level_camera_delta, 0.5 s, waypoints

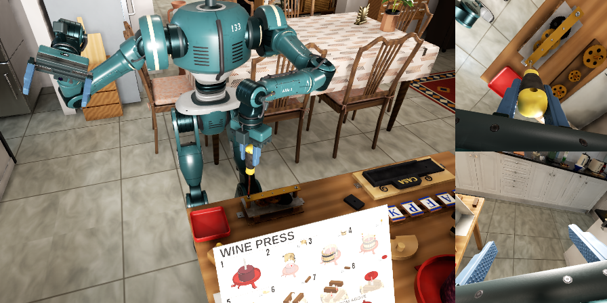R -407 342 665, 8 41 -91, -86 -43 -28, 110. L 59 574 708, 2 100 -1, 73 -2 -68, 32. Base. Camera 816, -1 61 79, 100 1 0

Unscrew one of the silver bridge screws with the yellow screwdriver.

R500500500 L500504500500396501468 B500500500
